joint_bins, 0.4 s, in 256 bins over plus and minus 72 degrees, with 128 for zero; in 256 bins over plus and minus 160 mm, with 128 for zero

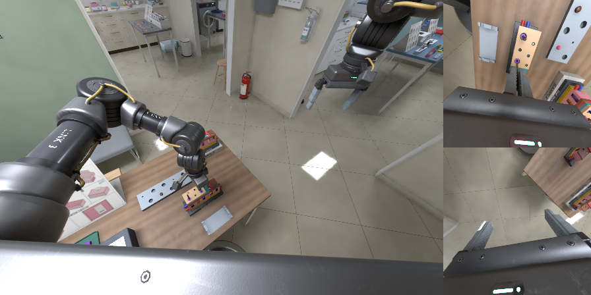R joints 127 34 -121 86 -84 30 136, 560 -337 1315, 0 0 -100, 0 100 0, 110. L joints 88 14 -115 117 -67 -13 139, 395 112 1009, 0 0 -100, 79 61 0, 5. Torso joints 927. Base. Camera 126 3 1616, 62 3 -78, 4 -100 0

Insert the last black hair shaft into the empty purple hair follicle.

128 128 128 128 128 128 128 255 124 128 126 124 130 125 124 0 128 128 128 128
